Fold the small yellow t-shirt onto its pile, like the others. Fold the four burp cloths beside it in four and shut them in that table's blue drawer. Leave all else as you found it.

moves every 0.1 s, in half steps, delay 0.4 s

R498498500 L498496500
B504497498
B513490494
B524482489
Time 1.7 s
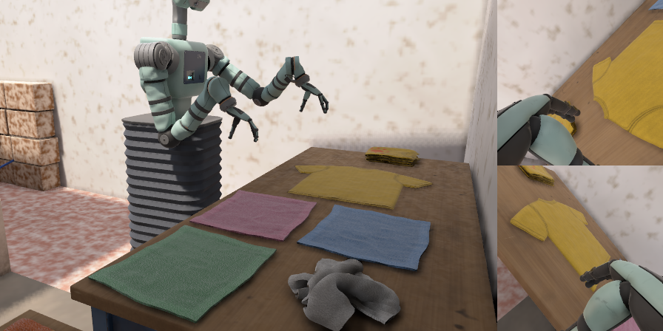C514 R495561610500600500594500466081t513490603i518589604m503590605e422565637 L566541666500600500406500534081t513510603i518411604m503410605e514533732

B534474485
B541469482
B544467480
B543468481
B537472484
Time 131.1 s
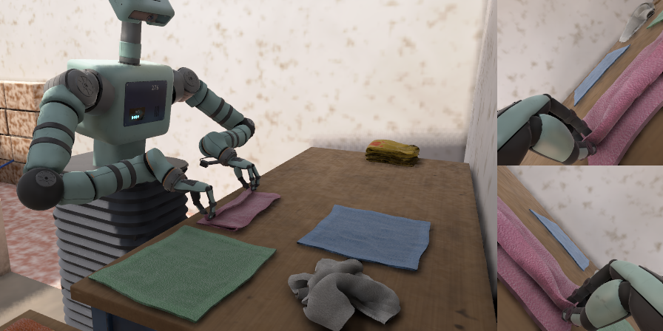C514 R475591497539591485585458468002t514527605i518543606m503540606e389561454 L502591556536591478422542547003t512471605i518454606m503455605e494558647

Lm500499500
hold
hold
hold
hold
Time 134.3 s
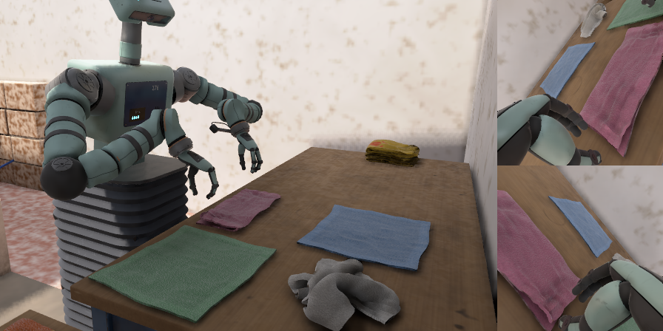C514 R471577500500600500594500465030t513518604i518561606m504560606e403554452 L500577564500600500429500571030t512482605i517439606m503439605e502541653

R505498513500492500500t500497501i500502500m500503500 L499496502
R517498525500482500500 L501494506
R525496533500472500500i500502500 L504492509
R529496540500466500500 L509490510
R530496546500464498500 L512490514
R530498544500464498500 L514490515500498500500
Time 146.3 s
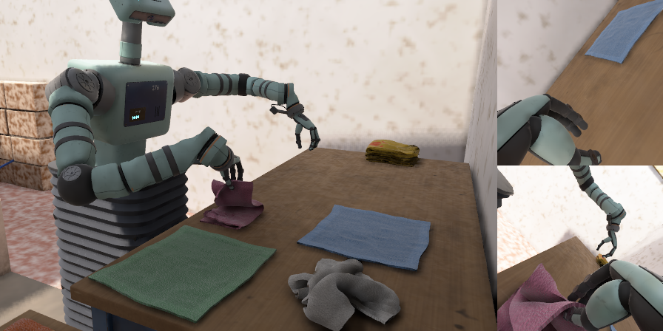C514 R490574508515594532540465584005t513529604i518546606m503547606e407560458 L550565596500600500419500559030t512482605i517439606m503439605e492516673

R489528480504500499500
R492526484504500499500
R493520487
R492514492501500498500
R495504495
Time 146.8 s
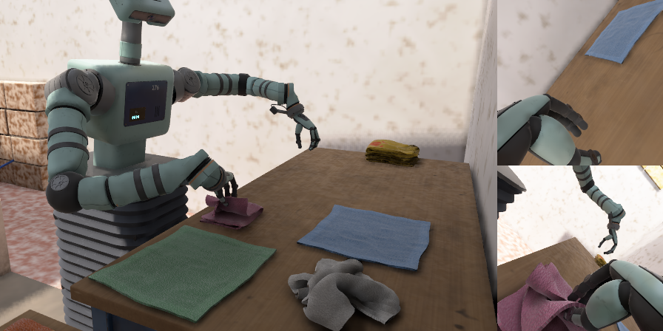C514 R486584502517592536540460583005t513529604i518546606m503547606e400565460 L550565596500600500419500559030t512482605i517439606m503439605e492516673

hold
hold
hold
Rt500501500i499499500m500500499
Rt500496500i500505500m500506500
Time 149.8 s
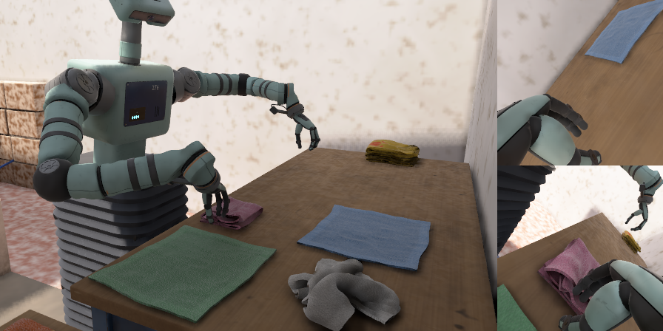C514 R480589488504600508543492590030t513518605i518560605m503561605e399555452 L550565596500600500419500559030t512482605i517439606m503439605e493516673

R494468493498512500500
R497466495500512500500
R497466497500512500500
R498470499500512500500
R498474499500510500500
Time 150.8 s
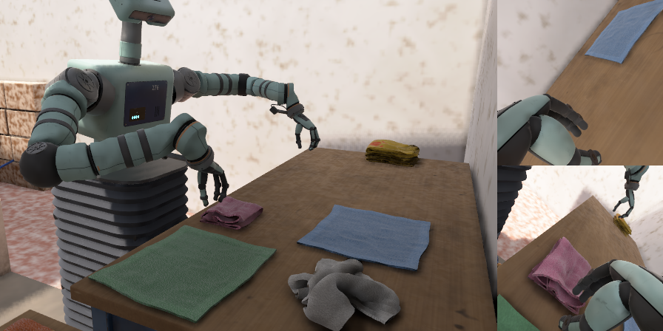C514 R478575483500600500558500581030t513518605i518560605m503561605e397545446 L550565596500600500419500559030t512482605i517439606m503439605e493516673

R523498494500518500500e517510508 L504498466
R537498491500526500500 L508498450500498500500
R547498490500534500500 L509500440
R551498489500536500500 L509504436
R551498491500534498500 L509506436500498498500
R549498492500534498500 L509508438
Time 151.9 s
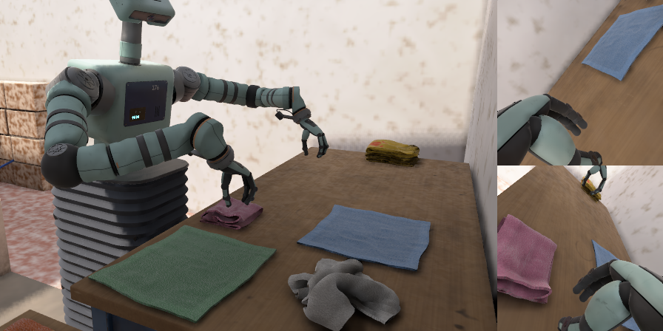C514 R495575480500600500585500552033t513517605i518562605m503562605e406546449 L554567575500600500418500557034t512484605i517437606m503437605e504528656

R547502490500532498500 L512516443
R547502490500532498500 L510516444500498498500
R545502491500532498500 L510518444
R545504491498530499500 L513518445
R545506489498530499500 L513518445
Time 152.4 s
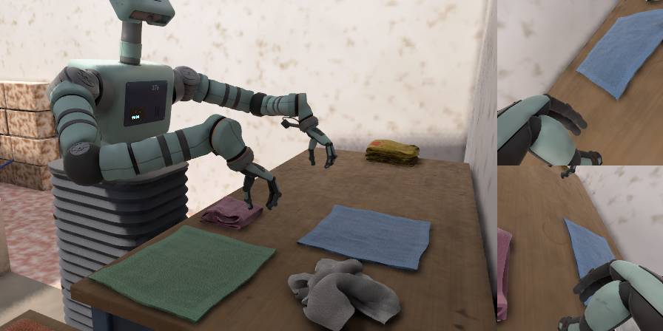C514 R508577477499600500597501523033t513516605i518562605m503562605e416546453 L557572558499600500417499556034t512484605i517437606m503437605e509534640

R545508489500530498500 L511522448
R543516491500528498500 L511524448498500499500
R541526492500528498500 L512528450
R537530493497526497500 L513528455499500496500
R532530494497520497500 L512528464
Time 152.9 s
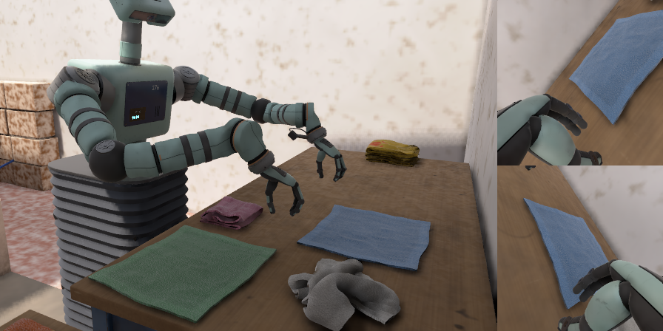C514 R522579473500600500600500494033t513516605i518562605m503562605e427546459 L561578542500600501417499556034t512484605i517437606m503437605e511538623

R525524494500516498500 L507520471497500497500
R517518496500512498500 L503514481
R506508500 L500506492
hold
L496496501
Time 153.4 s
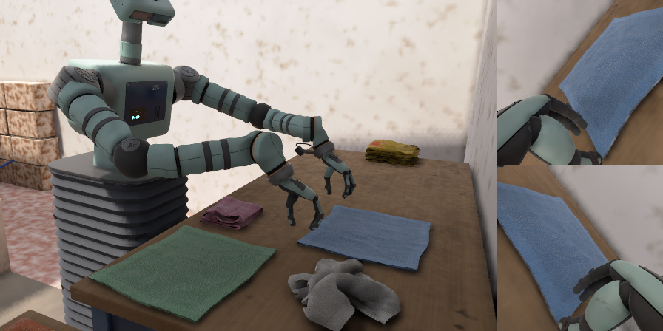C514 R532585471501600500596499471033t513516605i518562605m503562605e436546468 L565586530500600500417500556034t512484605i517437606m503437605e510540607

R498496500
hold
hold
hold
R497496503
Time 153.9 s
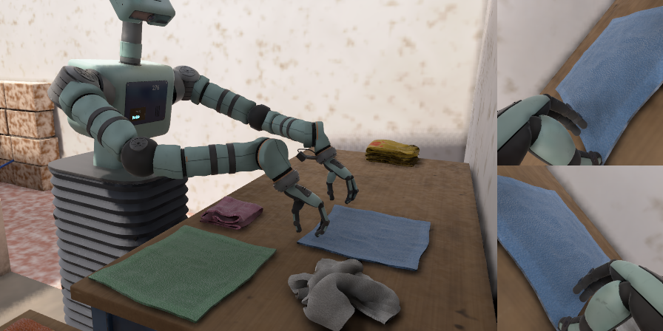C514 R536589470502600499594498465033t513516605i518562605m503562605e439546471 L566589526502600499417502556034t512484605i517437606m503437605e509541604

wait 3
R498500500 L499502502
R498504500 L498506500
R498510499 L498510499
R498514499 L498512499
R498514499 L498514499
R498514499 L500514498
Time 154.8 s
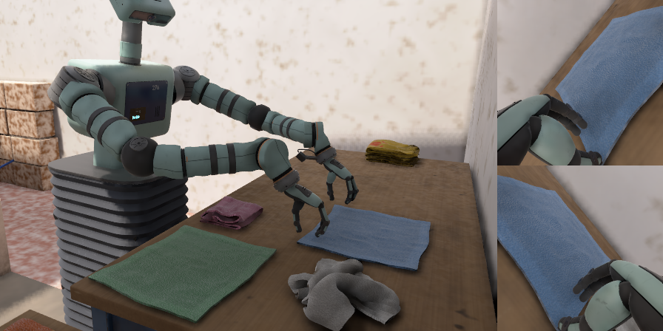C514 R536589470502600499594498465033t513516605i518562605m503562605e439546471 L566589526502600499417502556034t512484605i517437606m503437605e509541604

R496510499 L500510500
R496504501 L498504500
L496502501
Rm501501500
hold
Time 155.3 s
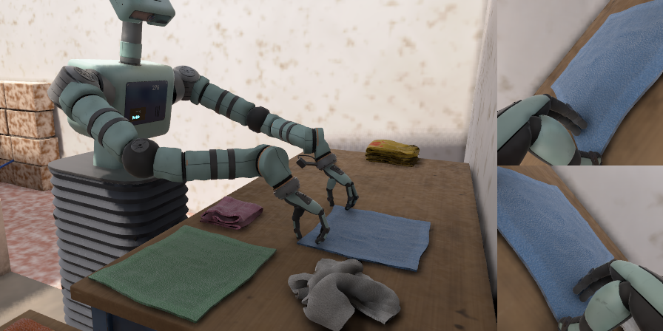C514 R536594469502600499594498465033t513516605i518562605m503562605e439547472 L566594525502600499417502556034t512484605i517437606m503437605e508543602

Lt501500500
Rt500503500i500498500m500498500 Lt501496500i501504500m500503500
Rt500509500i500492500m500492500 L498500500t500490500i500510500m500508500
Rt500512500i500489500m500488500 Lt500487500i500513500m500512500
Rt500512500i500489500m500488500 Lt500489500i500512500m500512500
Rt501506498i500496499m500498499 Lt500495500i500508499m500505500
Rt502522491i499486495m500493497 Lt500498500i500503499m500503500
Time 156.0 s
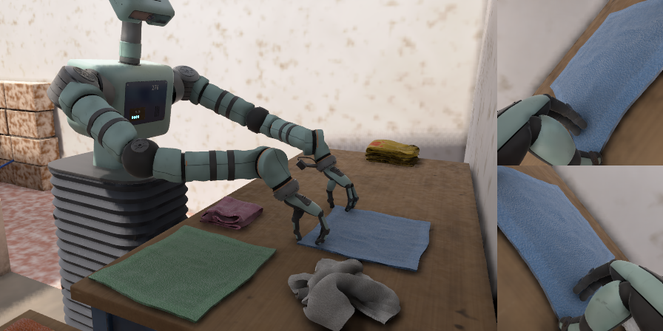C514 R536594469502600499594498465033t513517604i518563605m504562605e439548472 L566594525502600499417502556033t512483605i517437606m503438605e507543602

Rt504533482i498478490m500489495 Lt501486495i500512496m500505498
Rt505533481i498476489m500487495 Lt503474488i499519492m501509496
Lt504473486i499519491m501509496
Rt504528482 Lt503477489i499515493m501507497
Rt504527483 Lt502481492i500513495m500505498
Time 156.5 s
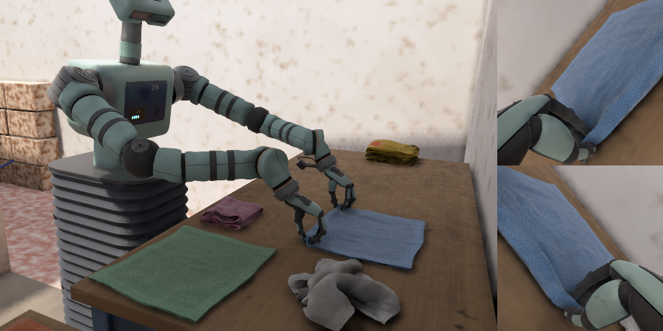C514 R536594469502600499594498465007t513532603i518551604m504551604e439548472 L566594525502600499417502556009t513471605i518451606m503449605e507543602

R498500499t503524486i497480491m501491497 Lt502484494i501511496m500504499
Rt503521489i497483492m501493497 Lt502487495i502510497m500503499
Rt502518491i498485493m501494498 Lt501490496i499507497
Rt501515493i496487495m501495498 Lt500492497i499506498m500502499
Rt499512495i493491497m501496499 Lt500494499i500504499m500501500
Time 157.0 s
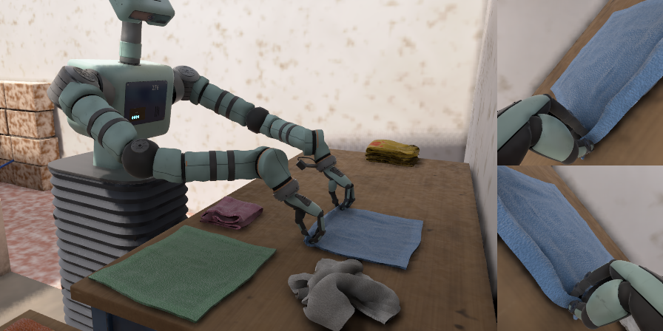C514 R536594469502600499594498465000t514538602i519548604m503547603e439548472 L566595525502600499417502556001t512467604i515454605m504453604e507543602

Rt500509497i496491497m501497499 Lt500495499i500503499
Rt501507498i499492497m501498500 Lt500496499
Rt500506498i499493497 Li500502499
Rt500504499i499494498m500499500 Lt500497499
Rt500502499i499495498 Li500502500m499500500
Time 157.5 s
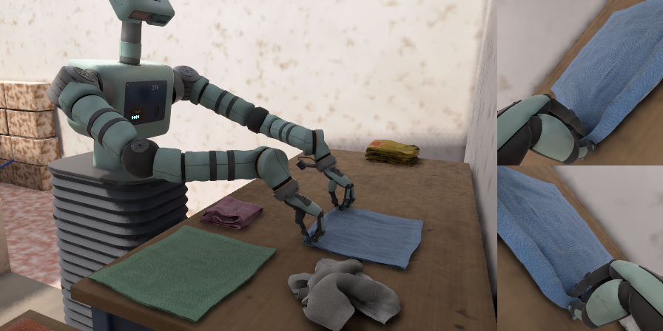C514 R536594469502600499594498465000t513537602i518548605m503546604e439548472 L566594525502600499417502556003t513469604i517455605m504453604e507543602

Rt499502500 Lt500498499
Rt499501500i499496499
Rm501500500
R496498501 L499496502
R496492501t500501500 L497490503t500497500
R496484501t499500500i500497499 L495482503
R494474501m499500500 L493474504i500501499
R492468502t499500500i500498499 L493468504m501500500
R491468504 L491468504
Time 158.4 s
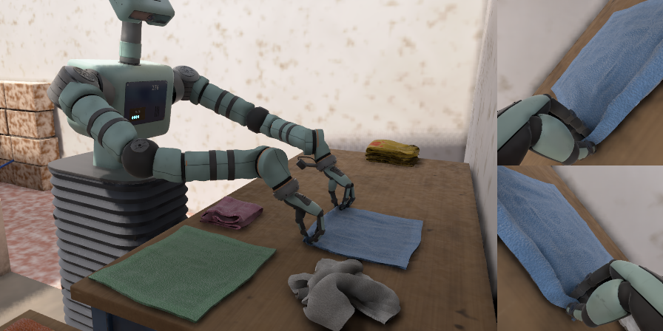C514 R536594469502600499594498465001t513535604i518549606m504547605e439548472 L566594525502600499417502556004t513470604i518455606m503452605e507543602

R493470504500498502500 L491470504500500502500
R495472503t501500500 L491472504
R495472503500498502500t501500500 L491474506
R493476504500496500500i500499500 L491476506500500502500
R494480501500496500500 L491480504
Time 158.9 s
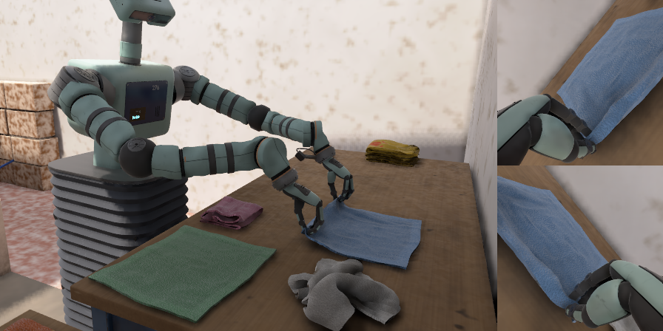C514 R535588470502600499594498465002t513533604i518549605m503548605e438547470 L565588526502600499417502556004t513469605i518453605m504452605e509541604

R494484501t500501500 L491484504
R496488501 L495488503
hold
hold
hold
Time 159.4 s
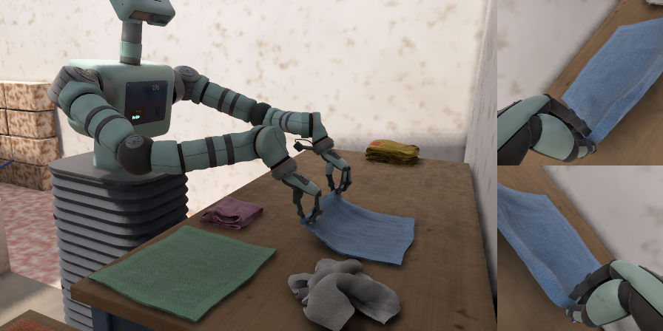C514 R534582470501600500595499468003t513532604i518548605m503548605e437545469 L563582527500600499417500556004t513469605i518453605m504452605e510539607

hold
R496486501 L494484501
R494472501 L494472501
R495458503 L493458504
R495450503 L491448504502498500500e511474501
R495446503 L491446504e510470499
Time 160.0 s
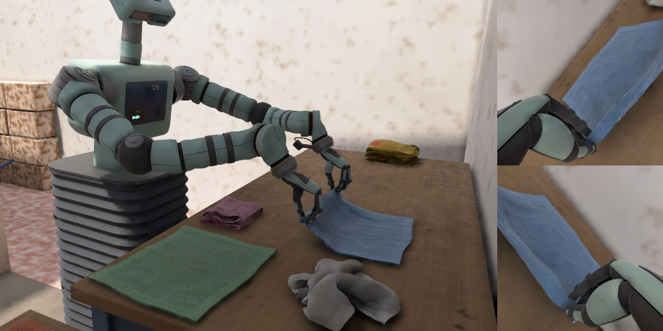C514 R534581470500600500595500468003t513532605i518548605m503548605e438544468 L563581527500600500417500556004t513469605i518453605m504452605e510539607

R495446503 L493446504
R495444503 L493446504
R495446503 L491446504
R493446504500500502500 L491446504
R493446504 L491446504
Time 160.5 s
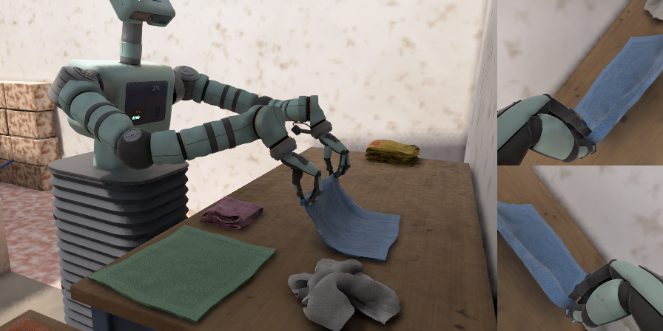C514 R533569471501600500595499468003t513532605i518548605m503548605e438541466 L561569528500600500416500555004t513469605i518453605m504452605e512534609

R493446504 L491446504
R493446506 L491446506
R492446508 L491446506
R492446508 L492446508
R491448506 L492446508500498500500
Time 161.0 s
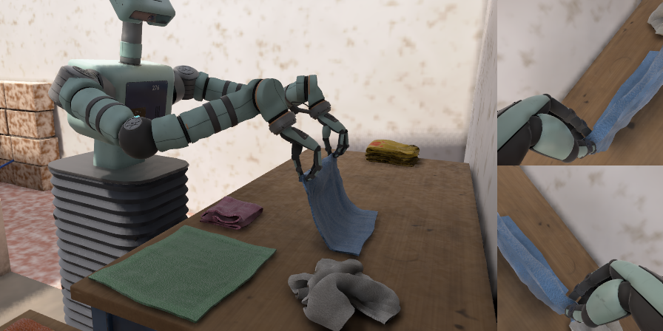C514 R532555471500600500595500468003t513532605i518548605m503548605e440534465 L560555529500600500416500555004t513469605i518453605m504452605e514527610

R492448508 L492448508
R492452508 L492452508
R492458508 L492458508
R491466506 L493466506
R493474506 L495476503
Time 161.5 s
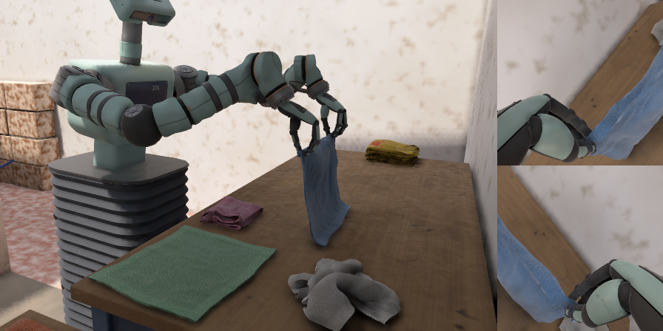C514 R530541473500600500595500468003t513532605i518548605m503548605e442528465 L558541530500600500416500554004t513469605i518453605m504452605e515520610

R497486503 L497486503
hold
L498496500
hold
R496496501
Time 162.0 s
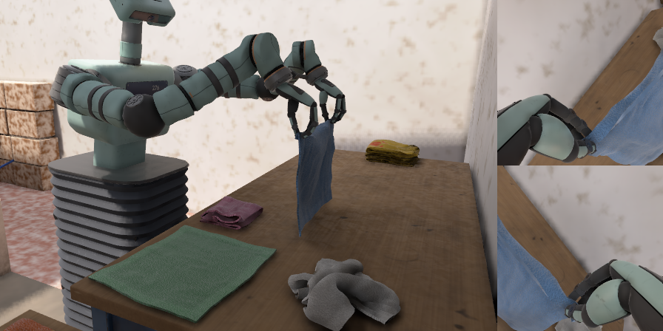C514 R529532475500600500595500468003t513532605i518548605m503548605e443522465 L557532532500600500416500554004t513469605i518453605m504452605e516515611

B498504500
B493514501
B487526503
B481537504
B476546504
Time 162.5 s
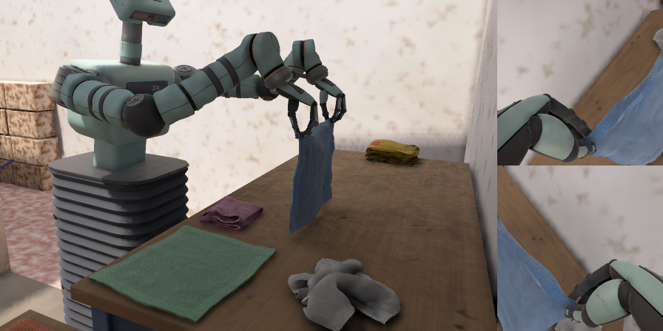C514 R529532475500600500595500468003t513532605i518548605m503548605e443522465 L557532532500600500416500554004t513469605i518453605m504452605e516515611

B474551504
B474552505
B476548505
B479542504
B484532503
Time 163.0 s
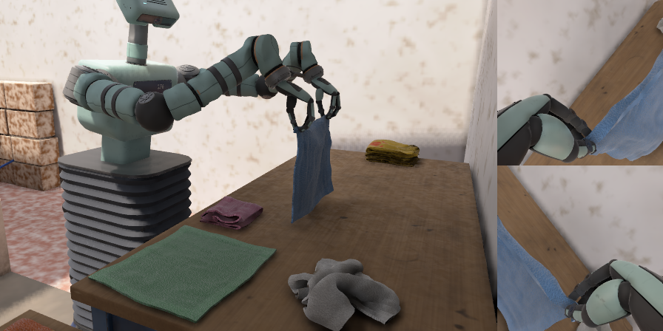C514 R530532498500600500595500469003t513532605i518548605m503548605e444522483 L558532555500600500415500553004t513469605i518453605m504452605e515515631

B489520502
hold
hold
hold
L498498500
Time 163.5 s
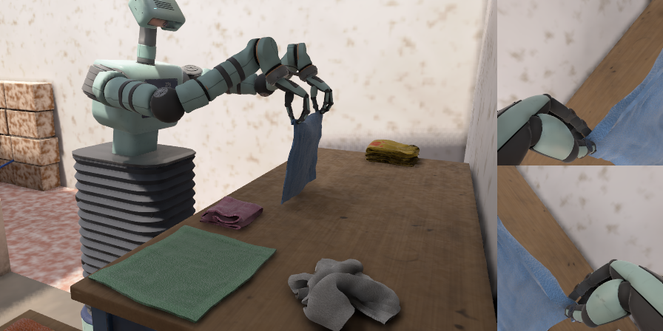C514 R532532526500600499595500470003t513532605i518549605m503547605e446522511 L558532584500600500414500552004t513469605i518453605m504452605e515515659

hold
hold
hold
hold
hold
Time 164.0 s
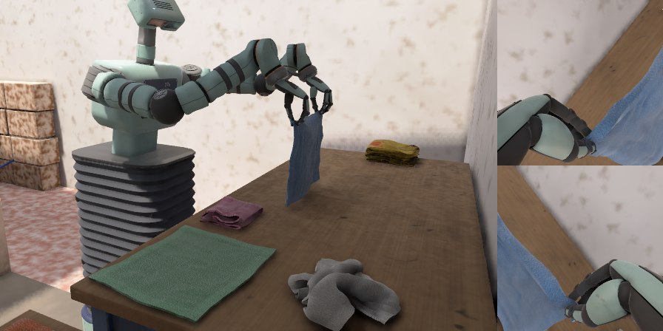C514 R532532525500600500595500470003t513532605i518549605m503547605e446522513 L558532583500600501414500552004t513469605i518453605m504452605e514515661

hold
hold
hold
hold
R490506502 L492506502500502500500
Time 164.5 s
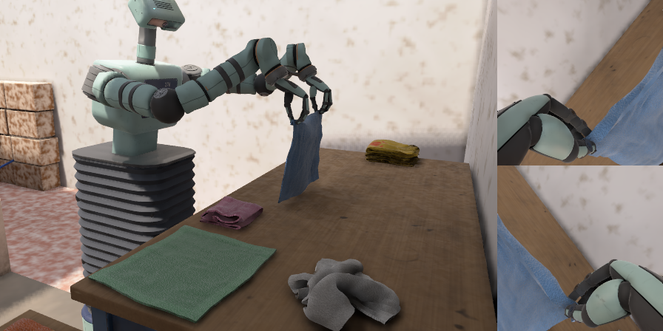C514 R532532526500600500595500470003t513532605i518549605m503547605e446522514 L558532584500600500414500552004t513469605i518453605m504452605e514515662

R483516504500502500500 L488514503
R475522508500504500500 L483522506500502500500
R472526511500504500500 L477528508500504500500
R469530514 L474528511
R469528514 L470526514
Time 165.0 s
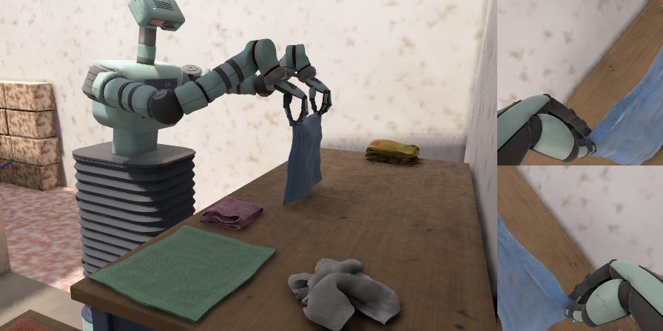C514 R531533526500600500595500470003t513532605i518549605m503547605e445523513 L557533584500600500415500552004t513469605i518453605m504452605e514515662

R467526515 L469526514
R465526517 L467526517
R465526517 L465526517
R467524515 L463524518
R465524515 L463524518
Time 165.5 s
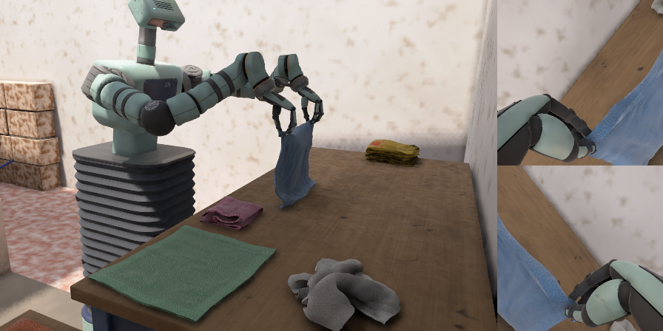C514 R523542529500600500595500468003t513532605i518548605m503547605e440530509 L551542587500600500416500554004t513469605i518453605m504452605e514520668

R465524517 L465524517
R465522517 L465522515
R465522517 L465522515
R465522517 L465522517
R463522516 L465522517
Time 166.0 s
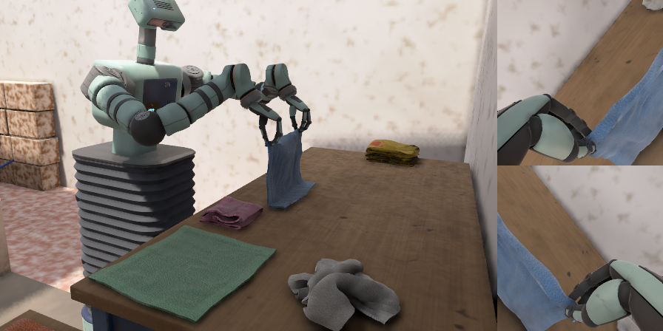C514 R514550534500600500595500468003t513532605i518548605m503547605e434536506 L542550591500600500416500554004t513469605i518453605m504452605e513525675

R463520516 L465520517
R465520517 L463522518
R465522517 L463522516
R463522518e479524499 L463520518
R463520518 L463520518
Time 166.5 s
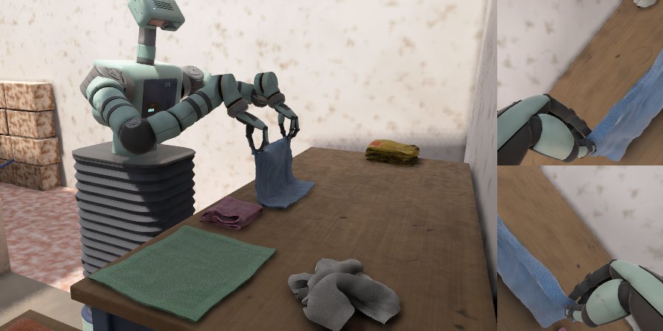C514 R506556538500600500595500468003t513532605i518548605m503548605e428541504 L533556595500600500416500554004t513469605i518453605m504452605e511528681

R463520518 L463520518
R463520516 L465520517
R463520518 L465520515
R463520518 L463522516
R465520517 L463520518
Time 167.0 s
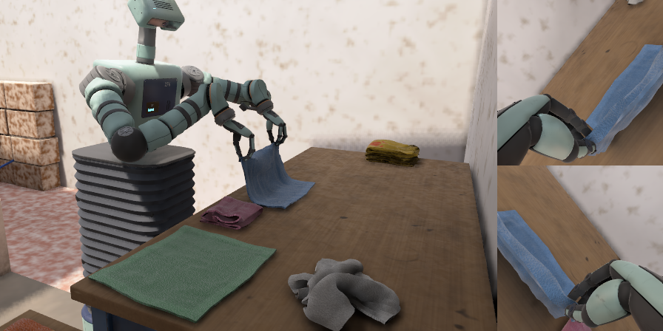C514 R495563543500600500595500468003t513532605i518548605m503548605e423546503 L523563600500600500416500554004t513469605i518453605m504452605e509531686

R469518514 L467518517
R470514514 L472514513
R476510510 L476510510
R484508508 L484506508
R491502504 L491502504
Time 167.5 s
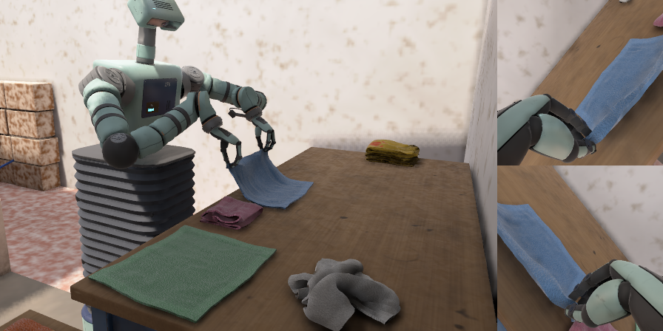C514 R486569547500600500595500468003t513532605i518548605m503548605e417550502 L514569604500600500416500554004t513469605i518453605m504452605e507535690

hold
hold
hold
hold
R505492497502500501500 L507492496500500502500
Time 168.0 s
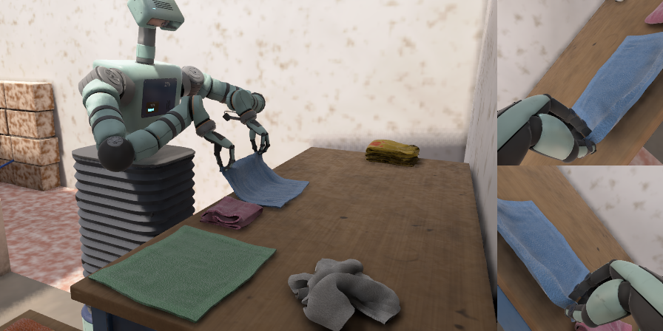C514 R481573550500600500595500468003t513532605i518548605m503548605e414552502 L509573607500600500416500554004t513469605i518453605m504452605e506537692

R516488492503502503500 L516488492501498504500
R526486489501502506500 L526486489503498505500
R533486485502502508500 L534484487506498507500
R537486482502502508500 L537486484504498507500
R537490482504502507500e523494509 L537490482504500507500
R535494483504500509500e523498511 L535492483504500507500
R535494483502500510500 L537494482504500509500
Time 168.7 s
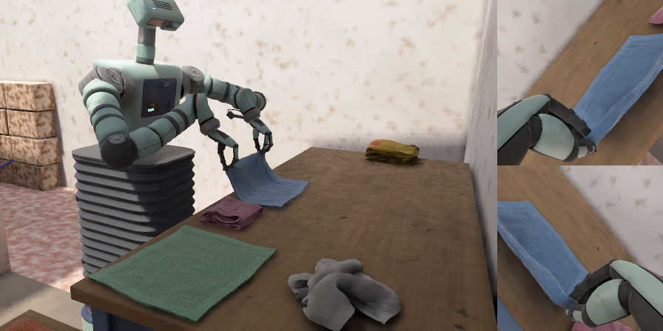C514 R485571548497600501594503467003t513532605i518548605m503548605e417550502 L512571605497600502415497553004t513469605i518454605m504452605e507535691

R537496482502500508500 L537496482506500509500
R537498482502500508500 L533500483506500507500
R533506483502500510500 L531506484504500507500
R531512484504500507500 L529512484504500507500e501514471
R533518483504500507500 L530518486506500507500
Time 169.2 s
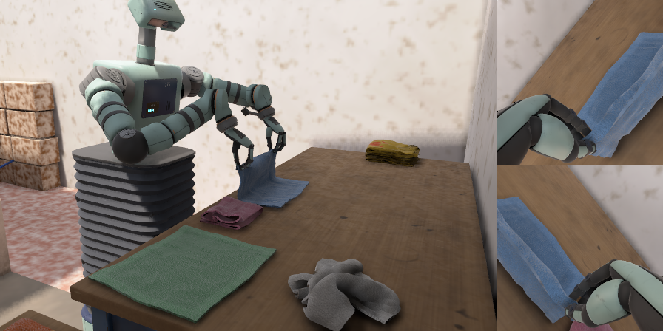C514 R494569543488599504593512466003t513532605i518548605m503547605e424547504 L522569601490599506416488552004t513470605i518454605m504452605e510533684

R533520483502500508500 L528522487506500507500
R530522486502500508500 L528522487504500507500
R530522486502500508500 L526520487504500507500
R530522486502500508500 L524522488503500505500
R528524487504500507500 L524524488503500505500
